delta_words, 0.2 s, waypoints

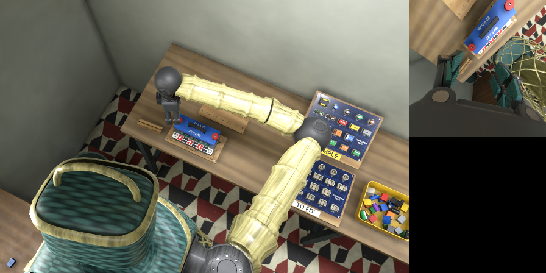R -104 1218 549, 0 100 0, 2 0 -100, 70. Base. Camera 2269, 1 94 35, 100 -1 0

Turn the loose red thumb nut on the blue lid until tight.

done
